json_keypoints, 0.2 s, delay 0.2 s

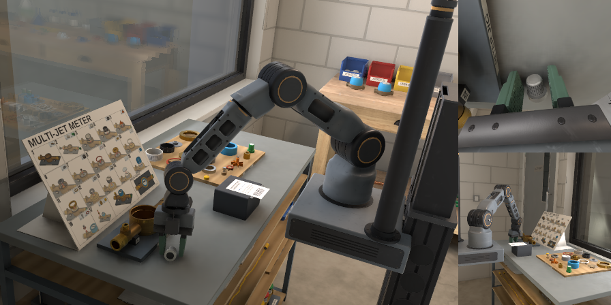R 417 388 18, -6 17 -98, -94 -35 0, 38. Base. Camera -29 1240 694, 33 -86 -38, -92 -39 10
{"arm": {"points": [424.6, 368.0, 136.2, 444.1, 398.0, 18.1, 390.2, 377.8, 18.1]}, "base": [0.0, 0.0, 0.000]}

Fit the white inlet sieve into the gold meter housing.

{"arm": {"points": [424.0, 373.3, 138.7, 440.4, 410.3, 22.2, 386.5, 390.1, 22.4]}}
